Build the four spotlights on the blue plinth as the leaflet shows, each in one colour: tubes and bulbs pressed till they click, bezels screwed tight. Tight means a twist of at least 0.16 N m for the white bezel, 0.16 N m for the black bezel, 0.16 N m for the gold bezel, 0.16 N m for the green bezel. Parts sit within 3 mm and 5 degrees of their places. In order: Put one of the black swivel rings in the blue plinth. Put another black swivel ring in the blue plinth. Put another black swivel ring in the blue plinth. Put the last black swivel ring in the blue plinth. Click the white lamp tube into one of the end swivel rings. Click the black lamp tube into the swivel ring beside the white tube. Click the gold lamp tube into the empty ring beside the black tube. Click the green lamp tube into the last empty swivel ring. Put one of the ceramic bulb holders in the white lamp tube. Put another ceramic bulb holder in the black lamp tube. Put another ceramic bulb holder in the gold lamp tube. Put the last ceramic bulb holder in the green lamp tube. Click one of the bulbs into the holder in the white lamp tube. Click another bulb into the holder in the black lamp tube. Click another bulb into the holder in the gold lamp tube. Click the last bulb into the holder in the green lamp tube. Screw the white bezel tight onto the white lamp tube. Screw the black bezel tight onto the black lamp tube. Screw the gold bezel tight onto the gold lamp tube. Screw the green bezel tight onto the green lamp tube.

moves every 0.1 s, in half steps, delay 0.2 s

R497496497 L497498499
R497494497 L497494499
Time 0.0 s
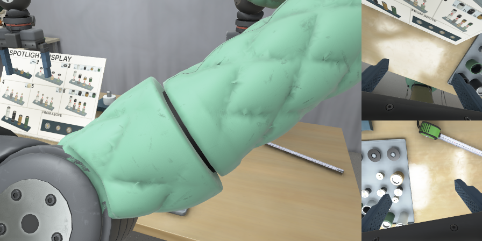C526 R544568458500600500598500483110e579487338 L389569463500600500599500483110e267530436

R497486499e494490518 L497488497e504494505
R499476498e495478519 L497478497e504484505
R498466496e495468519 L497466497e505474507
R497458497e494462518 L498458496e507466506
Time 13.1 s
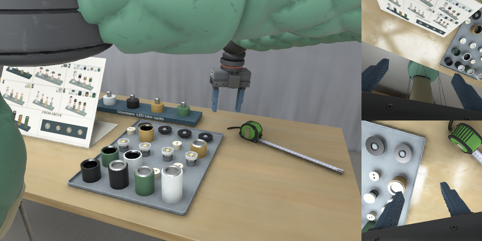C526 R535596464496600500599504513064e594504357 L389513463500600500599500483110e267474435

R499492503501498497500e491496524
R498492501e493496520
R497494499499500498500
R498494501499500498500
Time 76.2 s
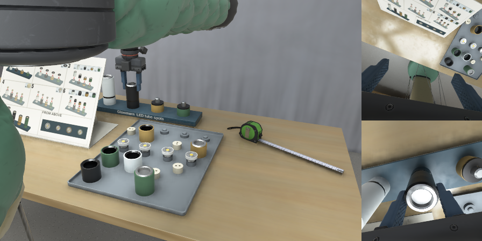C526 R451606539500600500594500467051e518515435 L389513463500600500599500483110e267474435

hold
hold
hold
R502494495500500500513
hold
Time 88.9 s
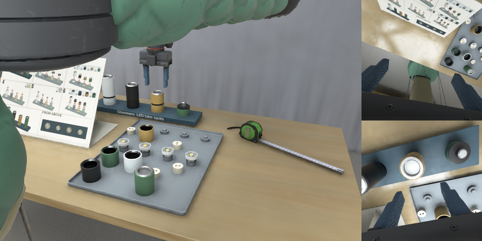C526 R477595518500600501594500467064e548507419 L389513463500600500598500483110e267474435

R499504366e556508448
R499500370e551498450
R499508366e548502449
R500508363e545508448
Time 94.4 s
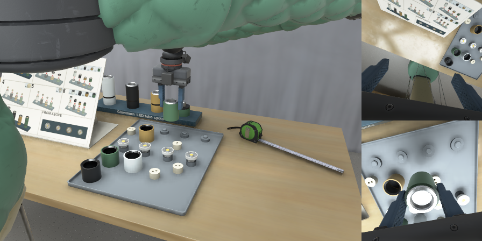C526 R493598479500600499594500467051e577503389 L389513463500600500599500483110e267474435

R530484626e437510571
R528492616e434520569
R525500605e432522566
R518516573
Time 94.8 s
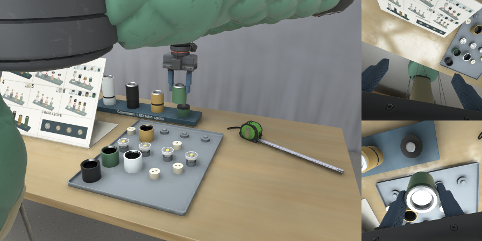C526 R500594507499600499594500467051e567503402 L389513463500600500599500483110e267474435

R509524537
R505518511
hold
R502498495
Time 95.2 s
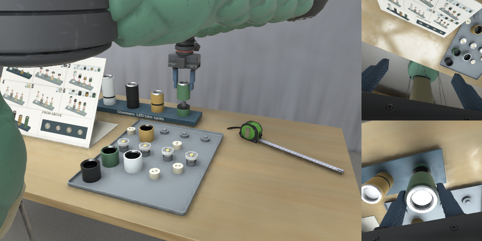C526 R503599521500600499594500467051e558507410 L389513463500600500598500483110e267474435

hold
hold
hold
R500504500
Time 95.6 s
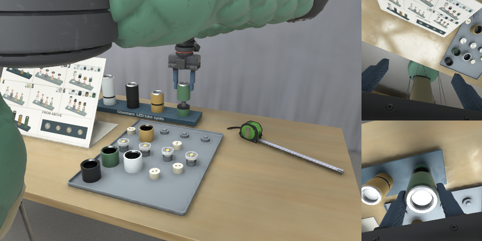C526 R503599521500600500594500467051e557507411 L389513463500600500599500483110e266474435

R500512500
R501518497
R501518497
R501518497
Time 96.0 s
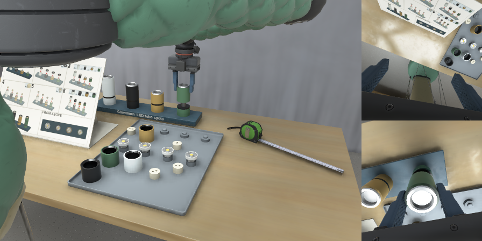C526 R503601522500600500594500467051e557508411 L389513463500600500599500483110e267474435

R500516496
R498516496
R499514498e481516512
R499516498e481516512
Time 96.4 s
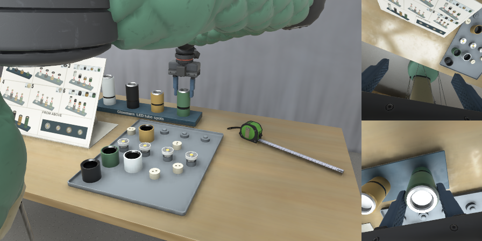C526 R504606521500600500594500467051e556511411 L389513463500600500599500483110e267474435

R501522497e481518512
Re480520515
R501520497500500500500
R501512497
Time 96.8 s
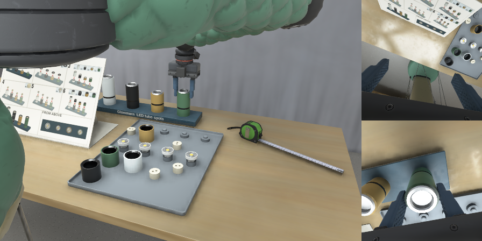C526 R504606522500600500594500467051e556511412 L389513462500600500599500483110e267474435

R501502497
R501496497
R499490498
R499488498
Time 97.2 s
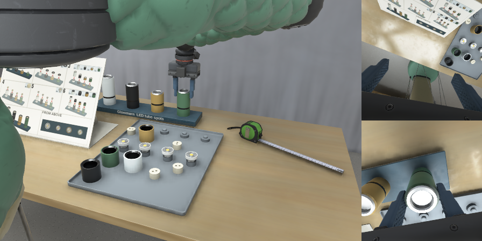C526 R504606522500600500594500467051e556511412 L389513463500600500599500483110e267474435

hold
hold
hold
R498494496
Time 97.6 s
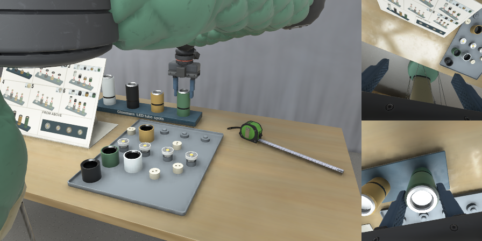C526 R504606522500600500594500467051e556511412 L389513463500600500599500483110e267474435

hold
hold
hold
R498496496
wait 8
R498496496500500500513
hold
hold
R501498497
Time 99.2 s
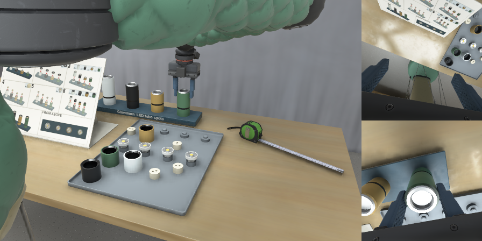C526 R503606522500600500594500467057e556511412 L389513463500600500599500483110e267474435

R501496497
R501492497
R502480499
R501466497
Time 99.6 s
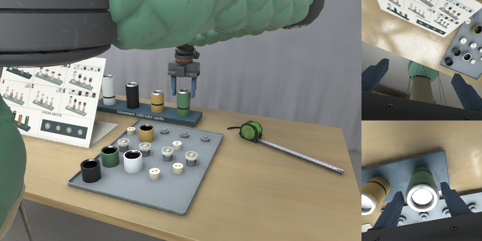C526 R503606521500600500594500467064e556511412 L389513463500600500599500483110e267474435

R492450491500492500500
R473440477500474500500
R447446462500452500478e495480504
R422472444500432500500e491488508
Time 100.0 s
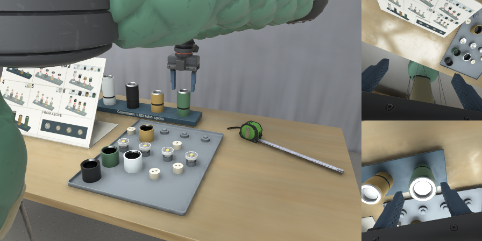C526 R502598520500600500596500472064e558508411 L389513463500600500599500483110e267474435

R407496435500418500500e486506513
R401518431500410500500e479514518
R403534430498410501500e474522522
R403540430498412501500e468528527
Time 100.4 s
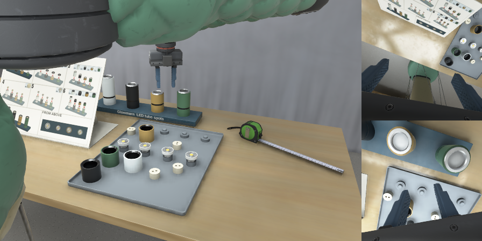C526 R484594508500600501596500526042e559504410 L389513463500600500599500483110e267474435

R408552433500416500500e466536528
R421560442500426500500e462536529
R438566451500442500500e463544526
R464550472500466500500e473536518
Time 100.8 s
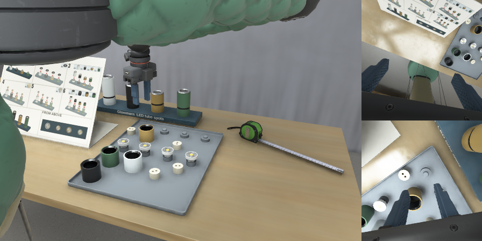C526 R464604494500600500560500580042e555507413 L389513463500600500599500483110e267473435

R485536485500484500500e480528513
R498516494e488520507
Re490512507
hold
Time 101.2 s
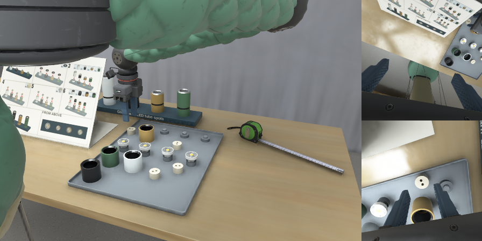C526 R456615489501600500540500592042e550513416 L389513463500600500598500483110e267474435

hold
hold
hold
R503496497
R505496496
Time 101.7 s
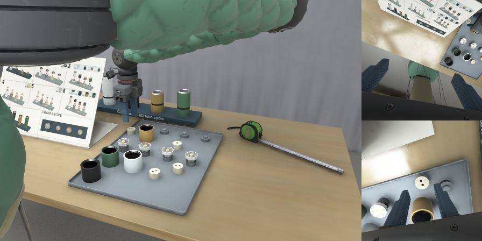C526 R456615489500600500540500591042e550514416 L388513463500600500599500483110e267474435

hold
hold
hold
R501512497
R501528497
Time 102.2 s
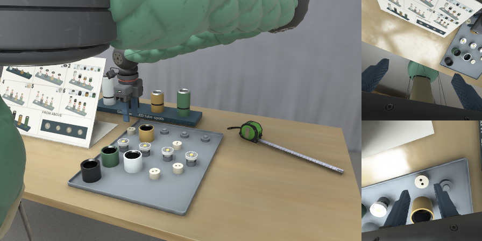C526 R457615489500600500541500591042e550513416 L389513463500600500599500483110e267474435

R501540497e482530510
R502542499501500502500e482528510
R501534497
R503520497500500500476
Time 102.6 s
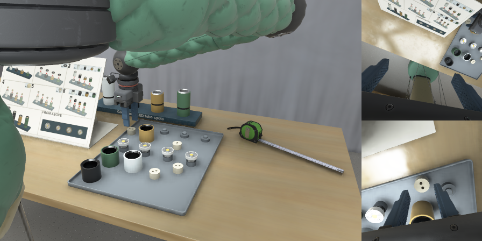C526 R457621489500600500541500591042e549517417 L389513463500600500599500483110e267474435

R501508497
hold
hold
hold
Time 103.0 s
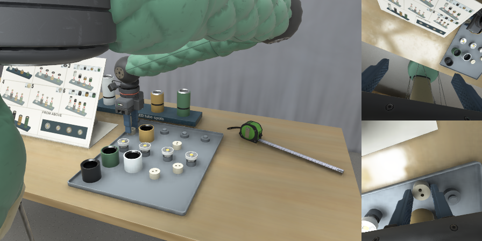C526 R457626489500600500541500591029e548519417 L389513463500600500599500483110e267474435

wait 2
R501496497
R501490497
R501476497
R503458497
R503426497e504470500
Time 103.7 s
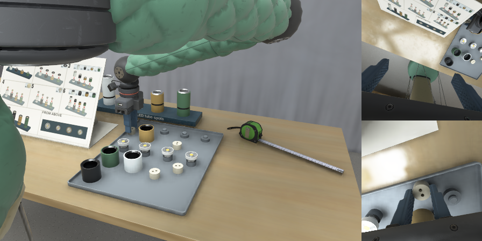C526 R457626489500600500541500591029e548519417 L389513463500600500599500483110e267474435

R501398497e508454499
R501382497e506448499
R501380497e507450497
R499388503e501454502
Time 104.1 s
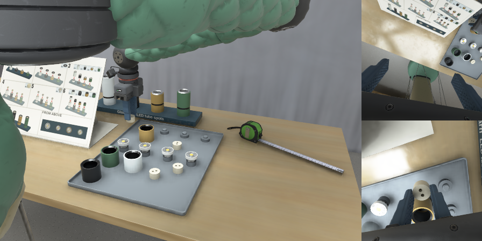C526 R457611489500600501541500591029e551511416 L389513463500600500599500483110e267473435

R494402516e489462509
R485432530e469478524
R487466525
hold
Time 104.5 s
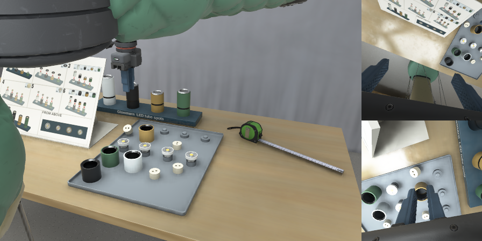C526 R455584491500600500541500591018e552497416 L389513463500600500599500483110e267474435

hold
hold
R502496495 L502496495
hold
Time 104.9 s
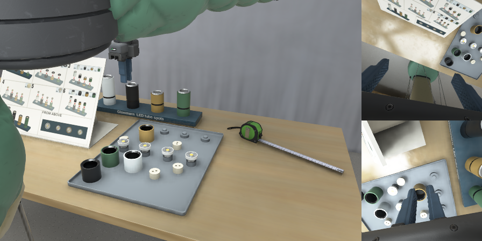C526 R454583494500600500541500591018e551497416 L388513463500600500599500483110e267474435

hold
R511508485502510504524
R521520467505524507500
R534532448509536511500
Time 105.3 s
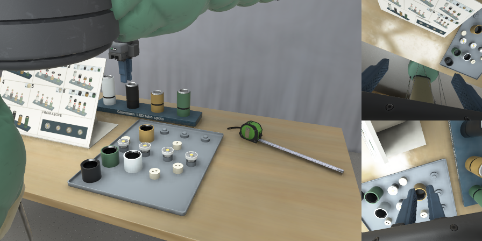C526 R454582494500600500541500591018e551497416 L388513463500600500599500483110e266474435

R541538439511544515500
R536538441510542513500e552534449
R518530455511534511500e530528468
R499534461515538511500e525532472
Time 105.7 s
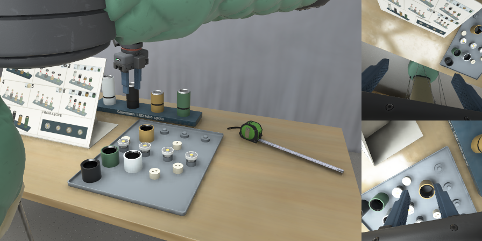C526 R462591482492599508566499575042e565503403 L389513463500600500599500483110e267474435

R485540461520542511500e520540476
R480542458523546512500e517552478
R481544456525548513500e511560480
R485544454525548513500
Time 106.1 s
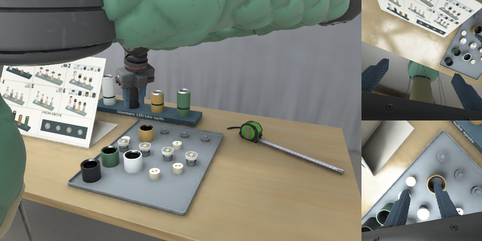C526 R462598475489597521583497556042e570508398 L389513463500600500599500483110e266474435

R487540460523544512500
R486540473519538509500
R485540491515530504500
R486542502512522502500
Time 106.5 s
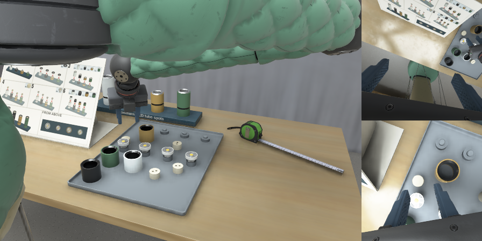C526 R458608466491590542597499522042e573522392 L389513463500600500599500483110e267474435

R487536505509516501500e477536517
R493522503504510500500
hold
hold
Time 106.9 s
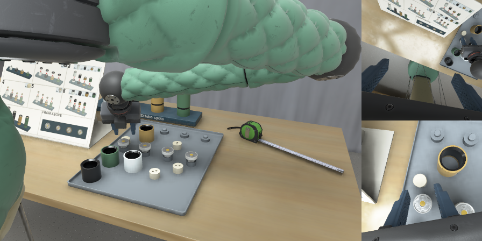C526 R455617466498586551600500504042e569533394 L389513463500600500599500483110e267474435

hold
R500510504
R499524513
R499530518
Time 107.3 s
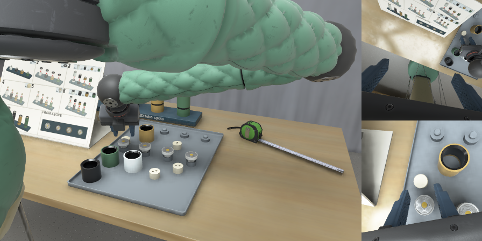C526 R455618466499586552600500503042e568534395 L389513463500600500599500483110e267474435

R501528517
R499524513
R499516507501500502476
R501506502
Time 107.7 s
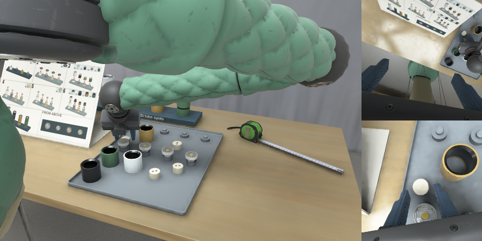C526 R455624470499586551600500503042e566538396 L389513463500600500599500483110e267474435

R502500499
hold
hold
hold
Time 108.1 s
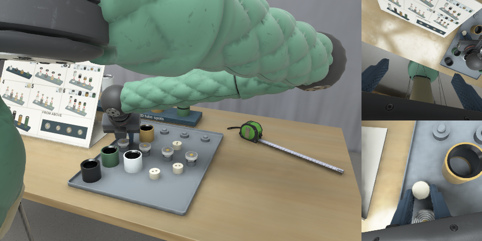C526 R454627471498586552600501503028e565539396 L389513463500600500599500483110e267474435

hold
R501494497
R501492497
R499488498e497492508
R499484498e496488510
R501472497
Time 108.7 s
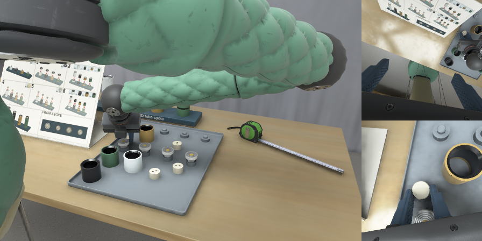C526 R455627471498586552600501503028e565539396 L389513463500600500599500483110e267474435

R503460497
R507450497496504500500
R513450495489508500500
R525458492480512500500e503466507
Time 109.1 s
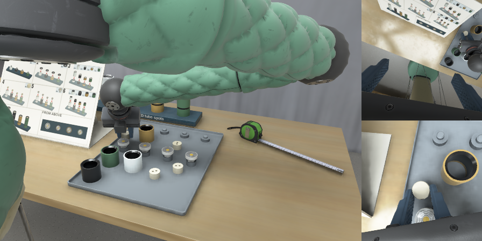C526 R455621471498586552600500503028e566535396 L389513463500600500599500483110e267474435

R535466491474518500500e505464507
R544474490468522503500e507470501
R547484489466524506500e506480498
R554490488462526508500
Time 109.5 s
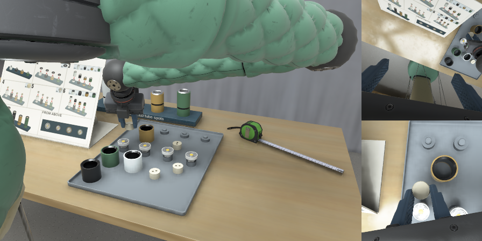C526 R460612470502592540600500493028e568528396 L389513463500600500599500483110e267474435

R559496486458528509500
R559498486459528511500
R555498487462528514500
R557500486461530516500
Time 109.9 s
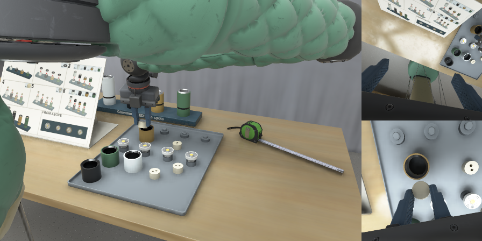C526 R471610468502599511596501473028e572524393 L389513463500600500599500483110e267474435

R561502485460530519500e513512479
R559504486461530521500e511514480
R559504486462530523500e509518481
R556506485465528526500
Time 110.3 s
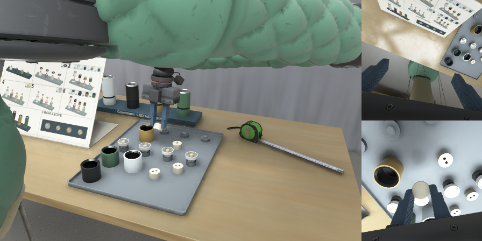C526 R484611465489598483588501452028e576525387 L389513463500600500599500483110e267474435

R557508486469528529500
R557508486469530529500
R556510485469530529500
R551512487475526528500
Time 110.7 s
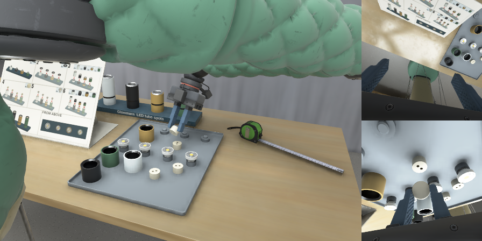C526 R497613462464585462574502433028e581529379 L389513463500600500599500483110e267474435

R545514489479522526500
R543518488481522526500
R537520491484522524500
R529524492486516519500e491528499
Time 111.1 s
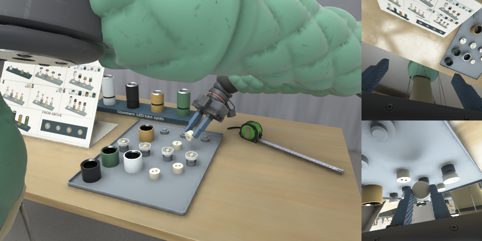C526 R509616460439566456559501419028e583536371 L389513463500600500599500483110e267474435

R517526495492510512500
R506514498
hold
hold
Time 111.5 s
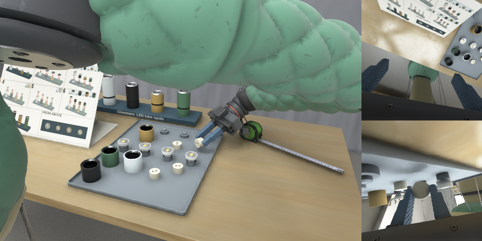C526 R516621459425552459548500412028e584541367 L389513463500600500599500483110e267474435

R497496497500500500500
hold
R499504498
R499512498501500497500
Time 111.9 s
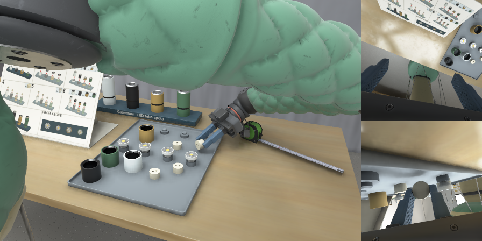C526 R516622458425552459548500412028e584541367 L389513463500600500599500483110e267474435

R499514498
R499510498501500497514
R497506499
hold
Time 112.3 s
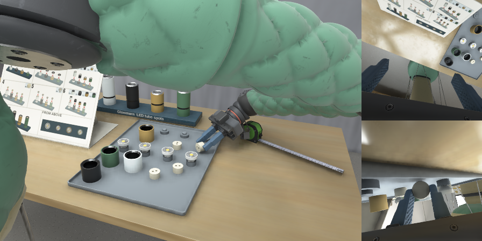C526 R516625458425552459548500412028e583542367 L389513463500600500598500483110e267474435

hold
hold
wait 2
R497494497504500494500
R497494497509500485500
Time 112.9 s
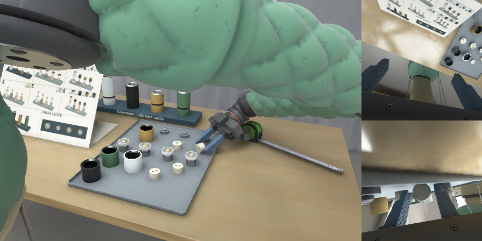C526 R516626458425553460548500412042e583543368 L389513463500600500599500483110e267474435

R497494497517500469500
R497494497522500456500
R497494499528500449500e513450501
R499494498532500443500
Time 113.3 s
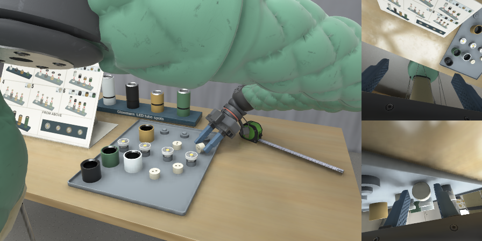C526 R516626458436568465548500412042e585539366 L389513463500600500599500483110e267474435

R500494500532500438500
R499498498532500438500
R499498498533500440500
R499498498533500440500
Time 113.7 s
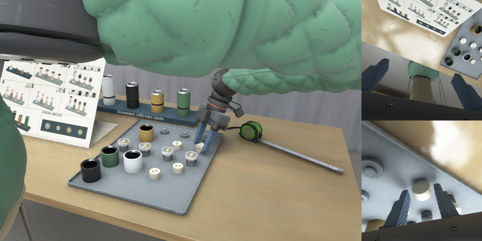C526 R516625458473595485548500412042e589528363 L389513463500600500599500483110e266474435

R497498499533500440500
R498496501530500444500
R497498499526500448500
R497500499523500453500e470516552
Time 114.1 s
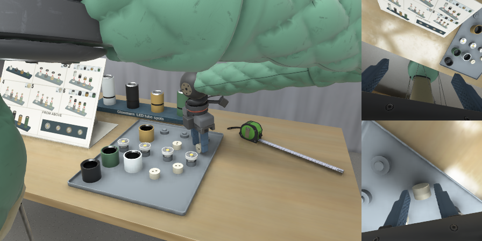C526 R516626458516598509548501412042e588524367 L389513463500600500599500483110e267474435

R499500498520500465500
R499498498513500475500
R498498496507500486500
hold
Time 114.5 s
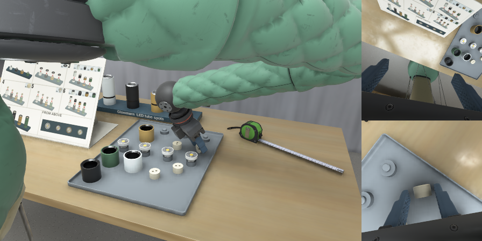C526 R516626459544586525548501412042e584526374 L389513463500600500598500483110e267474435

hold
hold
hold
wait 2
R497498497
